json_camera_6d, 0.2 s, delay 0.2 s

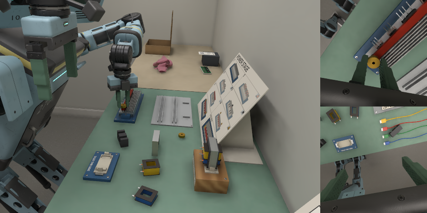R -192 -49 491, -5 90 44, -7 43 -90, 110. L -152 -11 1056, -4 90 44, 91 -15 39, 24. Base. Camera 523, 5 -90 -44
{"right": {"position": [-0.192, -0.049, 0.491], "rotation": [0.996, 0.073, -0.047, -0.074, 0.434, -0.898], "gripper": 0.110}, "left": {"position": [-0.152, -0.011, 1.056], "rotation": [-0.413, -0.415, 0.811, 0.910, -0.151, 0.387], "gripper": 0.024}, "base": [0.000, 0.000, 0.000]}

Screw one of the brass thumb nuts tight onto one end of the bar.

{"right": {"position": [-0.192, -0.049, 0.491], "rotation": [0.996, 0.073, -0.047, -0.074, 0.434, -0.898], "gripper": 0.110}, "left": {"position": [-0.152, -0.011, 1.056], "rotation": [0.449, -0.380, 0.809, 0.893, 0.225, -0.390], "gripper": 0.020}, "base": [0.000, 0.000, 0.000]}
